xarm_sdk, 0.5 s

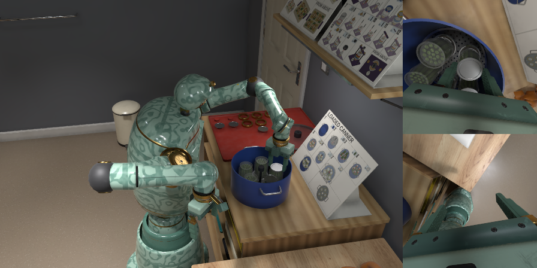R 229 -419 195, 0 0 -100, -48 -88 0, 110. L 503 12 120, 0 0 -100, 85 -53 0, 54. Base. Camera 319 -1267 1100, -9 83 -54, 99 10 -1
right.set_servo_cartesian([229.4, -419.3, 195.3, 180.0, -0.2, -28.7])
right.set_gripper_position(850)
left.set_servo_cartesian([503.5, 11.9, 119.9, -179.8, 0.0, 58.3])
left.set_gripper_position(420)
base.move(0.0, 0.0, 0.0)

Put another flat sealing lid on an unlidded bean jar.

right.set_servo_cartesian([229.2, -419.1, 195.4, 180.0, -0.2, -28.7])
left.set_servo_cartesian([503.5, 12.1, 128.4, -179.9, 0.0, 58.3])
left.set_gripper_position(505)
base.move(0.1, -0.1, 0.0)
